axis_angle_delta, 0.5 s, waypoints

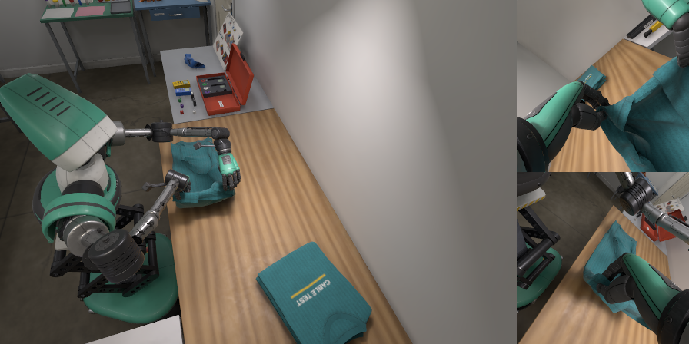R 351 -72 165, -1 -8 -100, 0 100 -8, 1, tips 15 42 122, 16 60 126, 3 58 125, -13 53 122, -27 54 109. L 552 -72 164, 1 -25 -97, 0 97 -25, 0, tips 13 -47 121, 26 -56 126, 3 -60 126, -13 -51 122, -28 -52 109. Base. Camera 414 -824 1100, 23 63 -74, 95 -30 4

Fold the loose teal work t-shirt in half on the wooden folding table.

right position: 0.0 0.4 0.0; rotation: -1.00 -0.04 -0.08 0.4; gripper: 0.0; thumb: 0.4 3.0 -1.7; index: 0.4 -2.3 -0.9; middle: 0.1 -1.0 -0.5; ring: 0.0 -0.1 0.0; little: 0.0 0.0 0.0
left position: 0.0 0.4 0.1; rotation: -0.99 -0.09 0.10 0.3; thumb: 0.7 -2.7 -1.6; index: -0.6 2.0 -0.9; middle: 0.1 1.3 -0.6; ring: 0.0 0.0 0.0; little: 0.0 0.0 0.0
base: 0.0 11.1 0.0
